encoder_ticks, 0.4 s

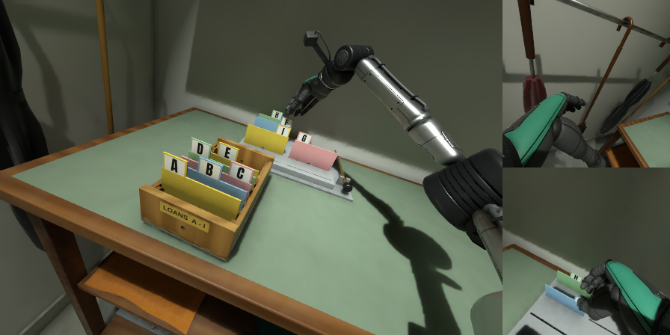R joints 137 62 -86 63 75 -69 48, 736 -497 134, 29 23 -93, 76 -65 8, 15, tips 15 31 124, 21 62 125, 4 62 125, -13 62 122, -27 65 109. L joints 118 111 -20 127 116 -89 89, 365 320 294, 51 -58 -63, -75 -67 1, 96, tips 15 12 123, 21 -106 124, 4 -106 125, -13 -107 122, -28 -104 102. Torso joints 39. Base. Head -33 9. Camera 283 -50 258, 68 -54 -50, -49 -84 24
3602,2751,1065,2767,2904,1260,2597,15,15,31,124,21,62,125,4,62,125,-13,62,122,-27,65,109,3392,3316,1822,3491,3371,1038,3065,96,15,12,123,21,-106,124,4,-106,125,-13,-107,122,-28,-104,102,39,0,0,2048,1673,2145

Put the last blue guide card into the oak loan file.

3597,2753,1063,2773,2901,1267,2604,15,15,32,124,21,62,125,4,62,125,-13,62,122,-27,65,109,3392,3317,1821,3491,3372,1038,3065,96,15,12,123,21,-106,124,4,-106,125,-13,-107,122,-28,-104,102,39,0,0,2048,1675,2145
